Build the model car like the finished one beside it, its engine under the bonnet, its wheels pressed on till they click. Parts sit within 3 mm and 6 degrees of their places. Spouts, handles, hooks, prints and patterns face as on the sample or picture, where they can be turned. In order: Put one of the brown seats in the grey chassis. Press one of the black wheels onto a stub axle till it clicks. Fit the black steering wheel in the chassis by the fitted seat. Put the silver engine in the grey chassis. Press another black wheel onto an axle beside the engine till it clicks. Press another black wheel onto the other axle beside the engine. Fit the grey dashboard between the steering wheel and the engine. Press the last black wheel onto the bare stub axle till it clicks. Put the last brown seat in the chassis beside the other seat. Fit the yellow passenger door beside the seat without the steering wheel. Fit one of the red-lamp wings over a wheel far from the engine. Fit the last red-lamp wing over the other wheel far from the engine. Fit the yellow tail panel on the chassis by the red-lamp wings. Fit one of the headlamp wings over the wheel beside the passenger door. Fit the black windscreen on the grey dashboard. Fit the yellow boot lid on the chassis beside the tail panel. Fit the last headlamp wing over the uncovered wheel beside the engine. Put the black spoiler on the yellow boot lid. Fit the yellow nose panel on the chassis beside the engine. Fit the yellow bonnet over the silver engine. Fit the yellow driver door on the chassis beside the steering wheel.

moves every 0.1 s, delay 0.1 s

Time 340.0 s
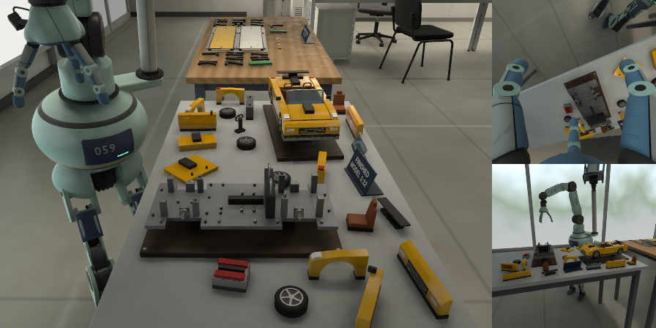C530 R419564431501600500581500558142t500418647i571541647m429541647e399472510

hold
B500500503
B501500510
B503500520
B504500531
B505501540
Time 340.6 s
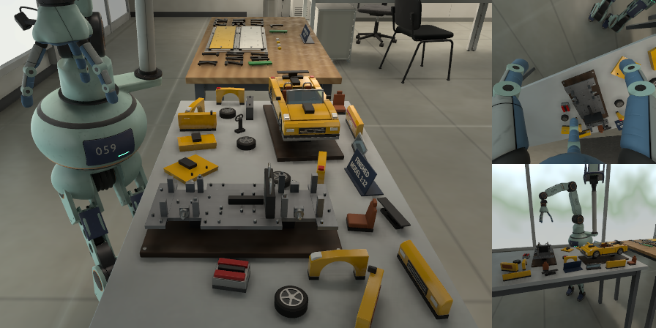C530 R423564432501600500579500561142t500418647i571541647m429541647e400472510

B506501549
B507501557
B507501564
B508501570
B509501574
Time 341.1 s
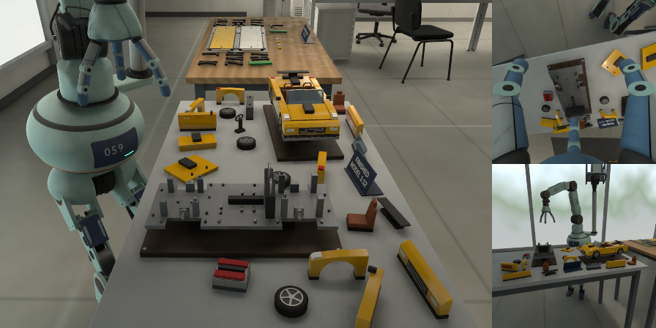C530 R446564438500600500565500576142t500418647i571541647m429541647e406472510

B509502578
B509502579
B510502580
B510501580
B509501579
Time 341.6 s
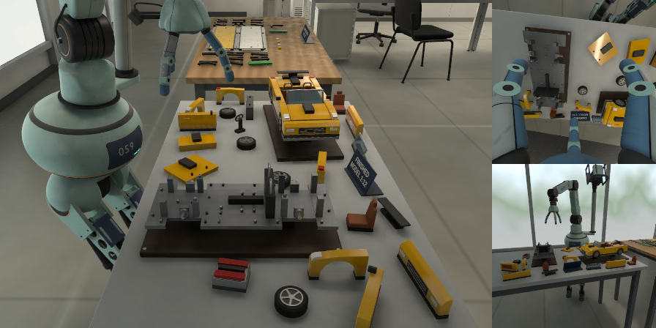C530 R474564454500600500539500592142t500418647i571541647m429541647e415472511

B509501573
B508501569
B508501564
B507501557
B506501548
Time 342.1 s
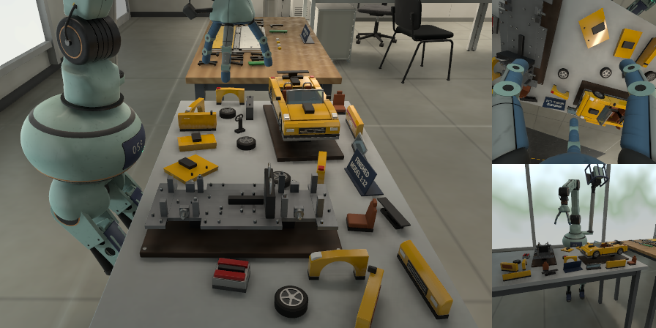C530 R494564475500600500514500599142t500418647i571541647m429541647e422472515

B504501540
B503501530
B502500520
B502500510
hold
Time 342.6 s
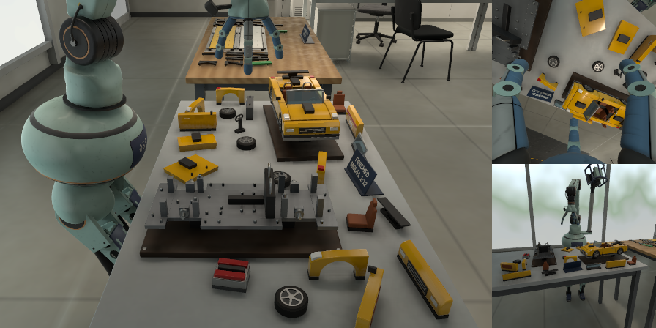C530 R501564487500600500502500600142t500418647i571541647m429541647e425472518

hold
hold
hold
hold
hold
hold
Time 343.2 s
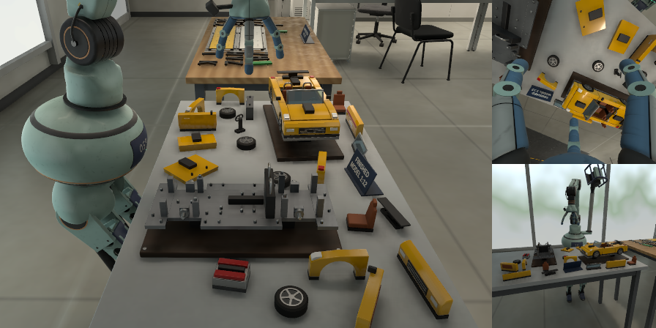C530 R502564487500600500502500600142t500418647i571541647m429541647e426472518

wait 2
R500496500t500512500i490494500m510494500
R500492501
R502491503500501500500t500511500i491495500m509495500
R505493507500502500500t500507499i491495499m509495499
R511495514500505500500t500506500i491495500m509495500
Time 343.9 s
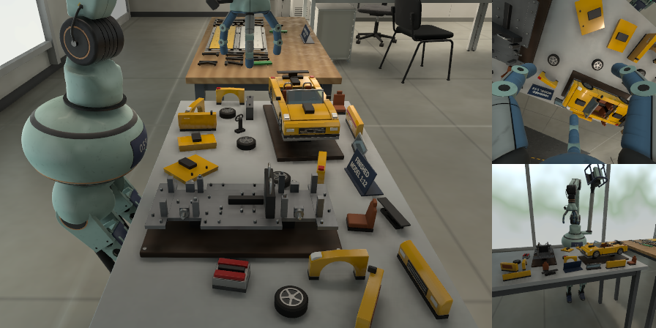C530 R502561488501600500503500600123t500431647i560535647m440535647e425472518

R516495521500509499500t500505500i491495500m509495500
R521496528500513498500t500506500i490494500m510494500
R525497534500517498500t500507500i490494500m510494500
R529498539501523498500t500508500i490494500m510494500
R531500542502527497500t500508500i490494500m510494500
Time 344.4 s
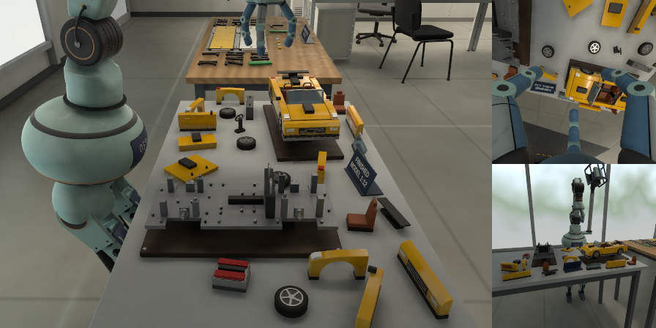C530 R513559502503600499526500597094t500440647i546526647m454526647e428473519

R531500542502530496500t500508500i490494500m510494500
R531500542502531496500t500508500i490494500m510494500
R531500542502533496500t500508500i489494500m511494500
R530501541503535496500t500511500i489494500m511494500
R529501540504536496500t500512500i489494500m511494500
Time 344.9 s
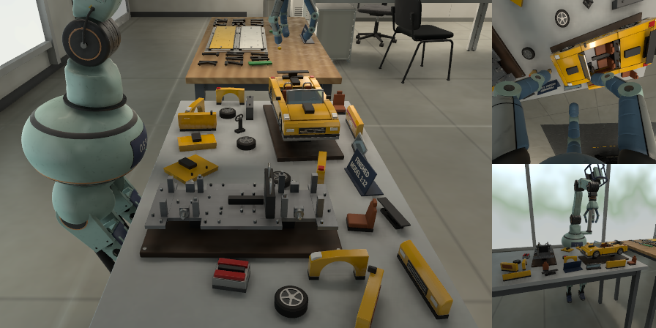C530 R530559525508600499575495566064t500453647i532518647m468518647e439477523

R529500540505536495500t500512500i495497500m505497500
R529500539505536495500t500512500i495497500m505497500
R529500539505537495500t500513500
R529501539505537495500t500504498i492495497m508495497
R528501538506536495500t500515494i478488489m522488489
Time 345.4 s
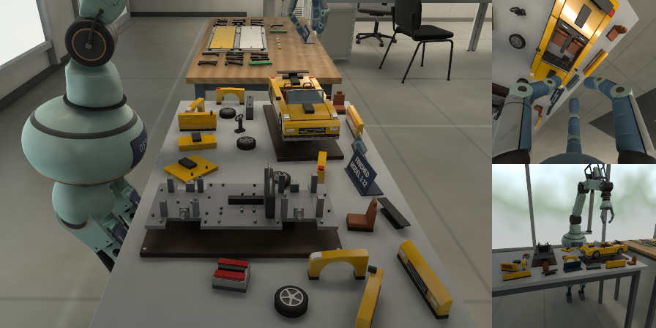C530 R546559547515599499599485503038t500472647i523513647m477513647e451483530

R528500538507535495500t500505499i495497498m505497498
R528500538507535495500t500512497i489494495m511494495
R529502540508536496500t500496504i512507506m488507506
R530505540508536495500t500495502
R529512539508534495500
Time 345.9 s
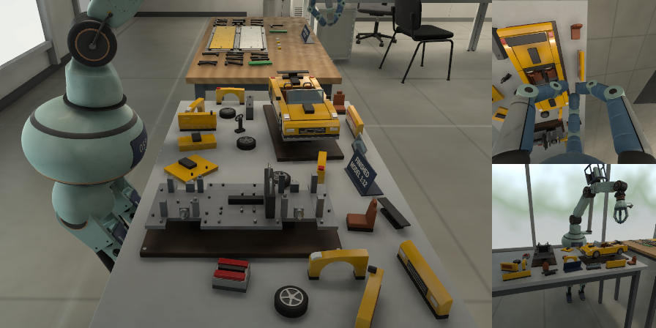C530 R561560568521598499578482440018t500480645i513508644m487508644e464495540

R528520538509534495500t500497501
R524529532508531495500i502501500m498501500
R520538527508529496500
R516542520508526496500
R511541515507522496500
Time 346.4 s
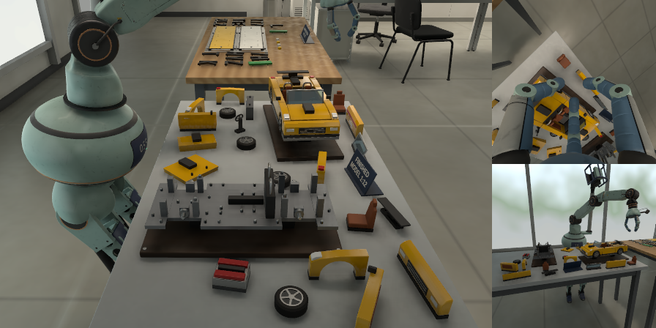C530 R574574586527596498530490405034t500475647i521512647m479512647e476516552

R507539510506518497500
R505536506504515498500
R504532504503511498500
R502526503503507498500
R500525502502504499500
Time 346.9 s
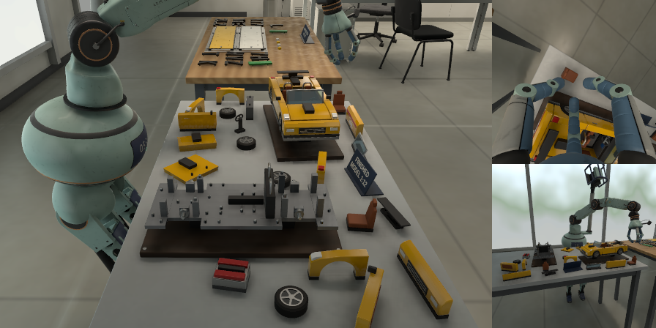C530 R578594590531595498501498400034t500475647i521512646m479512646e479524556

R501525501501502500500
R501529501
R501532500
R500531500
R500525500
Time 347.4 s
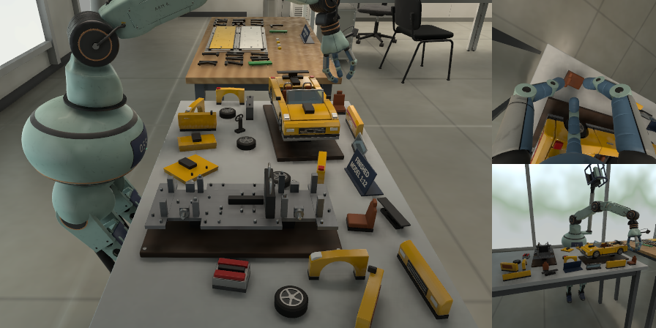C530 R578609590531595499498499400034t500475647i521512646m479512646e481529557

R500517500
R500510500
hold
hold
hold
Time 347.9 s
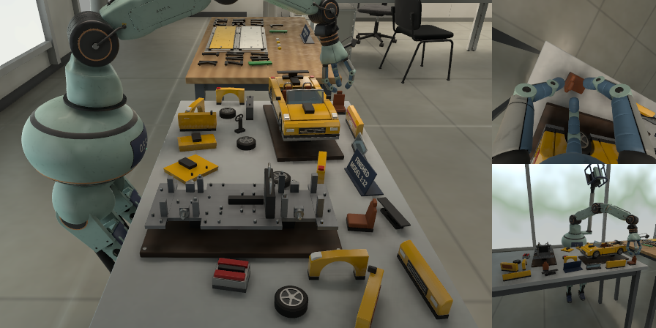C530 R578616591531595499498499400034t500475647i521512646m479512646e482532557

R500507499
R501514499500499500500
R501519499
R501518500500499500500t500507500i495497500m505497500
R500515500t500513500i490494500m510494500
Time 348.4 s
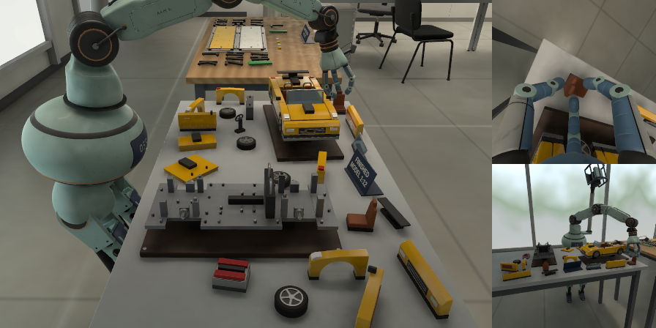C530 R578622590531595499499499400034t500475647i521512646m479512646e483535557

R500510500t500506500i496498500m504498500
R500505500t500506500i495497500m505497500
Rt500501500i495497500m505497500
Ri496497500m504497500
Ri495497500m505497500
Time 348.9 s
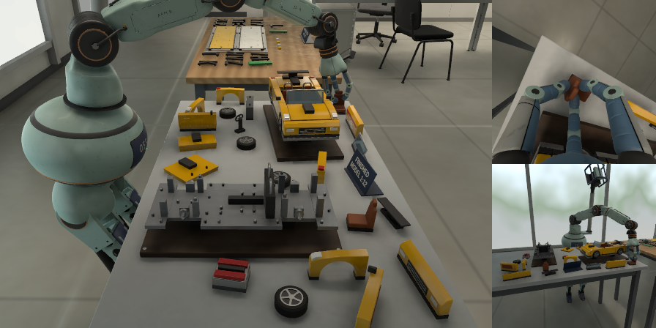C530 R578626590531595499499499400015t500484647i513508647m487508647e484537557

Ri500500499m506496499
Rt500501499
Rm506495499
Rm506495499
Rt500503499i500499500m503497499
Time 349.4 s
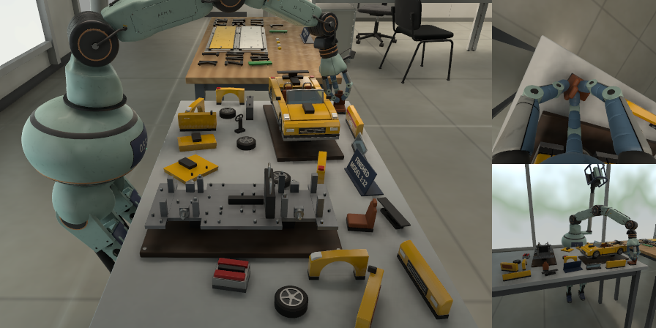C530 R578626590531595499499499400012t500483647i513508646m491506648e484537557

Rt500508497i493496497m507495495
Rt500513494i487492493m513491490
R500499500t500516492i484491490m517489487
R500492500i488492492m514489489
R500484499i488492492
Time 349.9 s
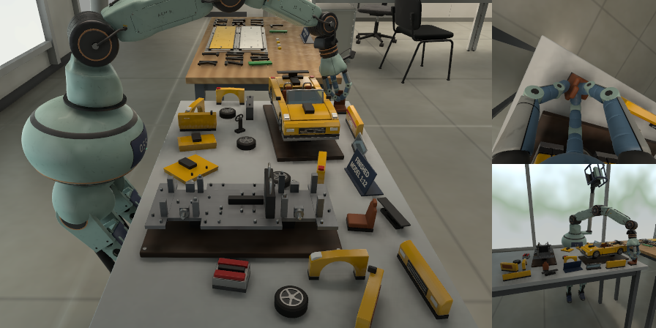C530 R578625590531595499499499400005t500485647i508506644m496506646e484537557

R500473499m513488490
R499465498
R498465498499498501500
R497468497498496501500
R496464493497491502500
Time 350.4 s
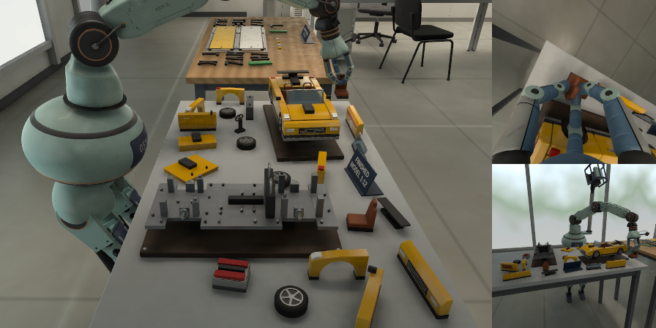C530 R578610589531595499501498400005t500485647i507506644m496506646e482530556

R493456488496485504500
R487450479494477505500
R480450471493471506500
R473460461492467508500
R468473452492464509500
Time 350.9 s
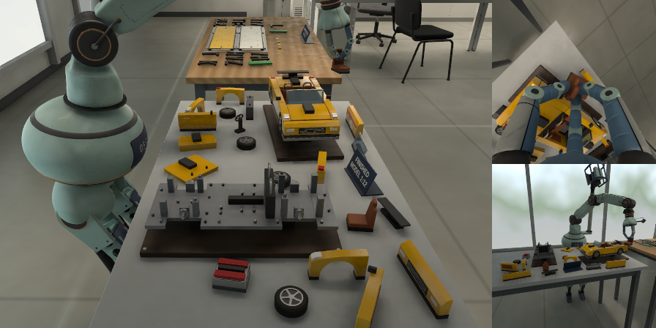C530 R571586579524597500540490409005t500485647i507506644m496506646e476514550

R465486447493460509500
R464494446494458509500
R465499447495457510500
R464500446496455510500
R465501447498455510500
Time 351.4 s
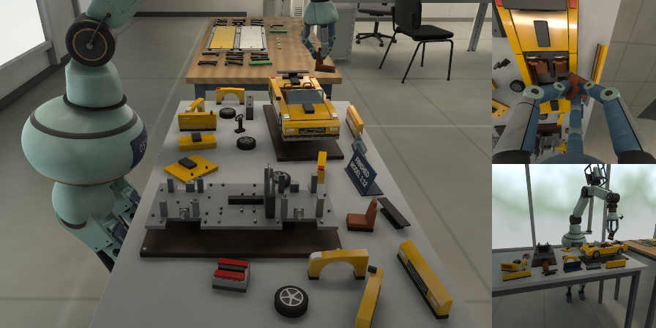C530 R551580550508600501593493464005t500485647i507506644m496506646e465496535

R466501449499455510500
R466501449500455509500
R466500448502455509500m512487490
R464500446504455510500
R464501445505456509500
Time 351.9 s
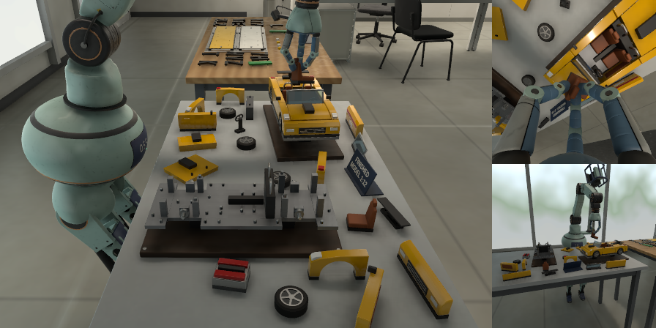C530 R532580523492600502588507546005t500485647i507506644m496506646e457487524

R464503444506457508500
R464507446506460508500
R466516448507463508500
R470526454507468507500
R476536463507473506500
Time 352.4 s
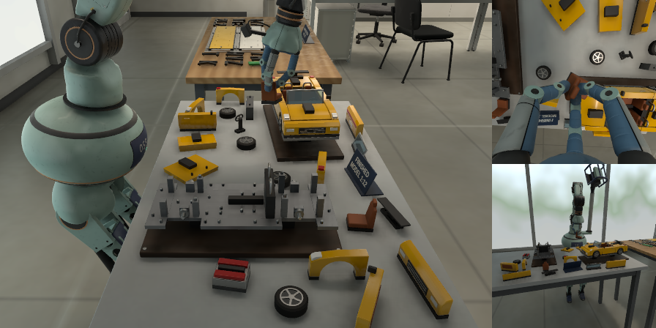C530 R513585494476597502532505595005t500485647i507506644m496506646e452485513

R483540475505479504500
R490539484504484503500
R495533492503489502500
R497530496501494501500
R498529498
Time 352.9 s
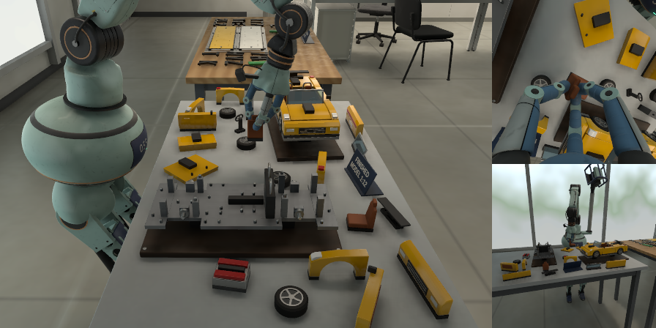C530 R506604483470595502501498600005t500485647i507506644m496506646e459492506

R499531499500499500500
R500533500
R501526500
R500516500
R500507500
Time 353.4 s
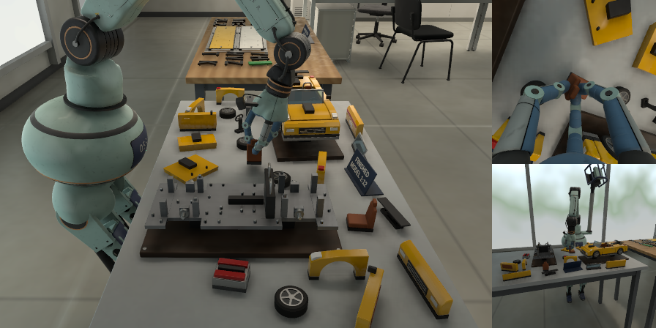C530 R506620483469595502499498600005t500485647i507506644m496506646e466499504

R500502500
hold
hold
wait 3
R500503499502500500500
R500506497505501500500m511486491
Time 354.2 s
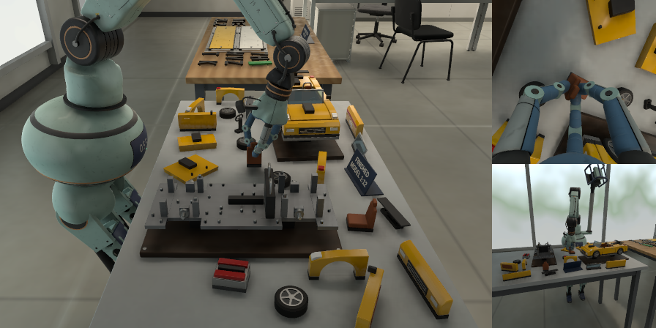C530 R506621483470595502499497600005t500485647i507506644m496506646e467500503

R500508497504501500500
R500509498503500500500
R500509500
R500507500
R500504500
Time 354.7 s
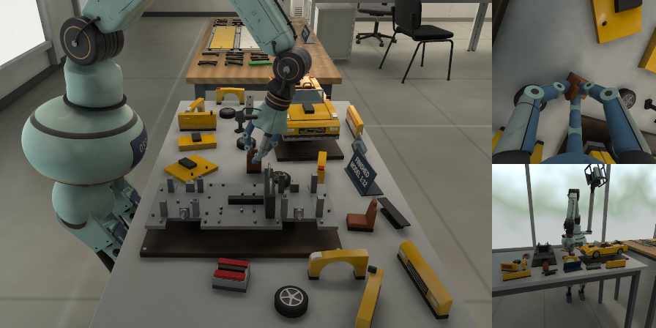C530 R506626482469595508500492600005t500485647i507506644m495506646e469503500

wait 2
Rt500508497i494496497m506493496
R500500500t500501500i499500500m501500500
Rt500498500i502501500m498501500
Rt500496500i504502500m496502500
Rt500490499i509504500m485507499
Rt500489499i510504501m483507499
Rt500495499i509504501m487504500
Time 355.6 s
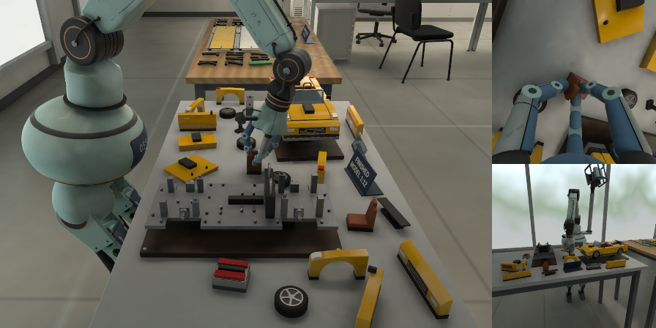C530 R506626482469595508500492600014t500480647i511508645m491508646e470504500

Rt500501500i506502501m494501501
Ri503501501
hold
hold
R500499500
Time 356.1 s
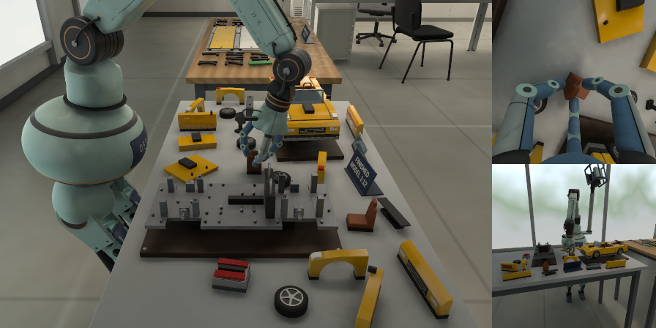C530 R506626482469595508500492600032t500476646i520512646m479512647e470504500

R500493499
R500486499500501500500
R500484499499503500500
R499486500497506500500
R499491501494514500500
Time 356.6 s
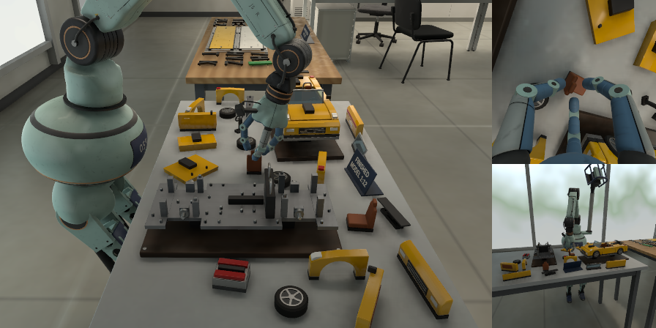C530 R506621482470595508503493600032t500477646i520512646m479512647e468501501

R500495501490524499500
R500496501486534498500
R500496500484540497500t500499500i501500500
R499496500484543497500
R499496501484544496500
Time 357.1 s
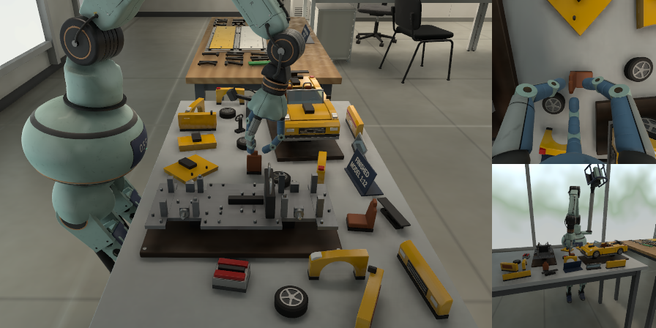C530 R506618482476597501557513581032t500476646i521512646m479512647e464496504

R499497501485544495500
R499497501485545494500
R499497501486544493500
R499497501487544492500
R499497501488545491500
